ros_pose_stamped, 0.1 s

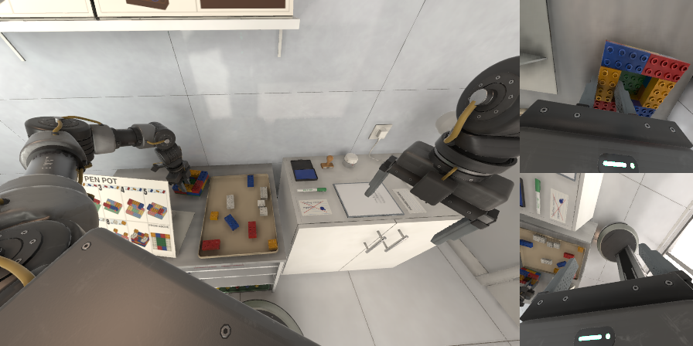R 381 -146 404, 0 0 -100, -51 -86 0, 110. L 458 553 48, 1 0 -100, 97 26 1, 30. Base. Camera 124 31 686, 63 27 -73, 39 -92 0
right_pose: {position: {x: 0.3808, y: -0.1456, z: 0.4040}, orientation: {x: 0.965, y: -0.262, z: -0.001, w: 0.000}}
right_gripper: {position: 0.1100}
left_pose: {position: {x: 0.4584, y: 0.5527, z: 0.0480}, orientation: {x: 0.609, y: 0.793, z: 0.001, w: 0.003}}
left_gripper: {position: 0.0305}
base: {forward: 0.0000, left: 0.0000, turn_left: 0.000}

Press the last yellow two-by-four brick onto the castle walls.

right_pose: {position: {x: 0.3808, y: -0.1453, z: 0.4037}, orientation: {x: 0.965, y: -0.262, z: -0.001, w: 0.000}}
left_pose: {position: {x: 0.4577, y: 0.5524, z: 0.0456}, orientation: {x: 0.609, y: 0.793, z: 0.001, w: 0.002}}
left_gripper: {position: 0.0194}
